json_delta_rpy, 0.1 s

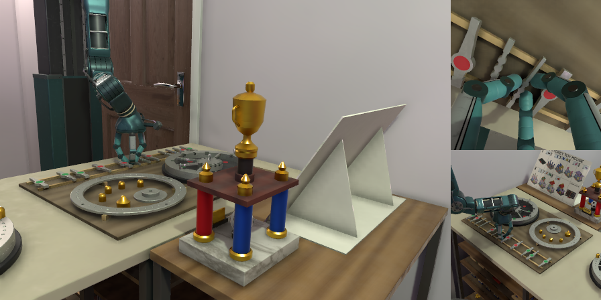R 359 -85 27, 0 0 -100, -4 -100 0, 15, tips 0 -15 153, 14 8 153, -14 8 153. Base. Camera 1260 -828 353, -56 79 -24, 81 59 5

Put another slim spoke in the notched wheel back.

{"arm": {"grip": 0.00, "index": {"index_x": -2.0, "index_y": -1.2, "index_z": 0.5}, "middle": {"middle_x": 1.3, "middle_y": -1.1, "middle_z": 0.4}}}
